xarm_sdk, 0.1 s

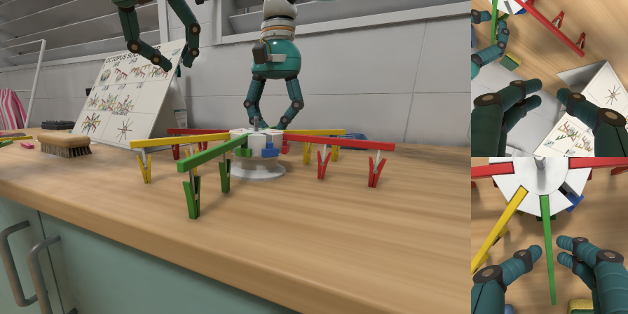R 617 -71 958, 2 2 -100, 46 89 3, 17, tips 0 -18 146, 12 16 147, -12 17 147. L 577 99 1072, 66 -19 -73, -10 94 -33, 18, tips 0 18 146, 12 -17 146, -12 -17 147. Base. Head 0 14. Camera 194 0 1001, 97 0 -25, 0 -100 0
right.set_servo_cartesian([616.9, -71.1, 957.9, 178.4, 0.2, 152.8])
right.set_gripper_position(116)
right.move_thumb(0.0, -17.8, 145.8)
right.move_index(11.5, 16.3, 146.8)
right.move_middle(-11.5, 16.8, 146.9)
left.set_servo_cartesian([576.9, 99.4, 1071.9, -155.8, 37.0, -159.0])
left.set_gripper_position(120)
left.move_thumb(0.0, 17.7, 145.6)
left.move_index(11.5, -16.9, 146.2)
left.move_middle(-11.5, -17.3, 147.1)
base.move(0.0, 0.0, 0.0)
head.move(0.0, 14.3)

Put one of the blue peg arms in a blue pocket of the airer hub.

right.set_servo_cartesian([616.9, -71.1, 960.9, 178.4, 0.2, 152.8])
right.set_gripper_position(124)
right.move_thumb(0.0, -18.4, 145.9)
right.move_index(11.5, 17.0, 146.9)
right.move_middle(-11.5, 17.6, 147.1)
left.set_servo_cartesian([576.4, 97.9, 1071.9, -155.8, 37.0, -159.0])
left.move_thumb(0.0, 17.8, 145.6)
left.move_index(11.5, -17.5, 146.2)
left.move_middle(-11.5, -17.4, 147.0)
base.move(-0.1, -0.2, 0.0)
